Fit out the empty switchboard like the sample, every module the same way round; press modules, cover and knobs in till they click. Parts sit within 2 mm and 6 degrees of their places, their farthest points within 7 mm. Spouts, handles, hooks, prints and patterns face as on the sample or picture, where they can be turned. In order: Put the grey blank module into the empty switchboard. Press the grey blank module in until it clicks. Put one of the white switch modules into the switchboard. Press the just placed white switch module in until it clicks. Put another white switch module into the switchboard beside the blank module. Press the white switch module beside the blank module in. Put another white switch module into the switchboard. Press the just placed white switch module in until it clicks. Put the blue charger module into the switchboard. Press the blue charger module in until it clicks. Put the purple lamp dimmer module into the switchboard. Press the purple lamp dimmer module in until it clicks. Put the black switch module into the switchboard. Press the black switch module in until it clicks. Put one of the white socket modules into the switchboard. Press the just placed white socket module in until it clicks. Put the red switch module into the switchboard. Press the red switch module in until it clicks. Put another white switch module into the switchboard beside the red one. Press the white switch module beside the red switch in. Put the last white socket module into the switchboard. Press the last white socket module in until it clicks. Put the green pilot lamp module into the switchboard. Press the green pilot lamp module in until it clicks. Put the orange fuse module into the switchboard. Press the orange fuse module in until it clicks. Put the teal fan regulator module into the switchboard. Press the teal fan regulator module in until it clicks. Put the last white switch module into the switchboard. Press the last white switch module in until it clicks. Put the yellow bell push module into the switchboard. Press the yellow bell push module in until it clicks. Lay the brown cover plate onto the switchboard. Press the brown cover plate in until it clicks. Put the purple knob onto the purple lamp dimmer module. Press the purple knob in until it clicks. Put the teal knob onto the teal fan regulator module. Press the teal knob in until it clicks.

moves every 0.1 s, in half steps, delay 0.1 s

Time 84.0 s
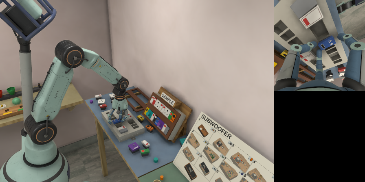C531 R469724537495600500415495553048t500483646i554531647m485509646e424602495

hold
R500496500500502500500
R500478500499514498500
R500462500499534496500
R488466498499566496500
R476480494499592496500
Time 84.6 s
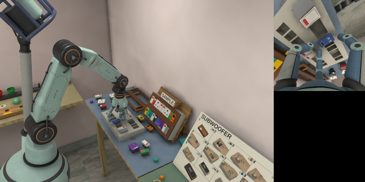C531 R469718537497600500427497568048t500483646i554531647m485509646e420599492

R471494492498604494500
R471502492497602497500
R479510496497582499500
R488518498500558500500
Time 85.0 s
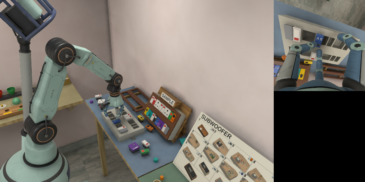C531 R464717535500600500483500599048t500483646i554531647m485509646e416597490

R496530500500532500500
R500536500
R500538500
R500542500t500497502m495503504
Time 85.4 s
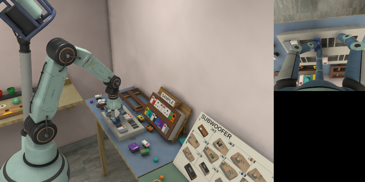C531 R463721535501600500511500599044t500486645i554531647m489507644e418598492

R500536500t500492505m492504506
R498530501t500487508m491503506
R499506503t500485509m490502506
R498484501t500481509m487503506
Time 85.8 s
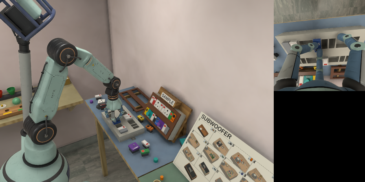C531 R463722535501600500511500599043t500487645i554531647m488507645e417598492

R499484498
R499492498t500506495m504500498
R500496500
Rt500510495m507499497
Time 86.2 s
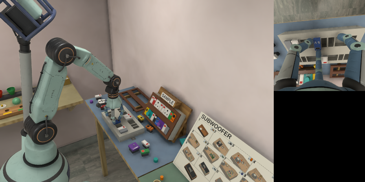C531 R462719535500600500511500599060t500473652i554531647m478510650e416597491

hold
hold
Rt500480500i482490500
Rt500474503i482490502
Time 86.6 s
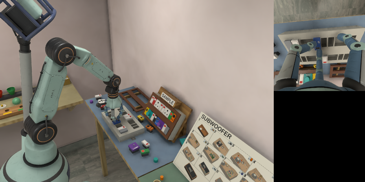C531 R462719535500600500511500599049t500482647i553531647m485509647e416597491

Rt500473502i484491502
Rt500472499i486492501
Ri485491500
Ri484491499
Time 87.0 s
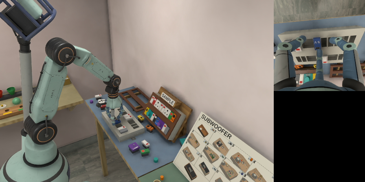C531 R462719535500600500511500599057t500443648i530517649m485509647e416597491

Ri485491498
Ri490494498
hold
hold
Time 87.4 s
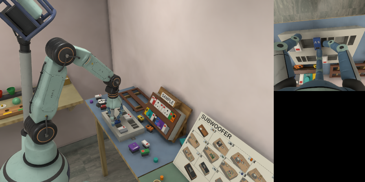C531 R462719535500600500511500599049t500439647i516509647m485509647e416597491

R508494488500494500500
R517486472500488500500
R529488448500478500500
R542494427500468500500
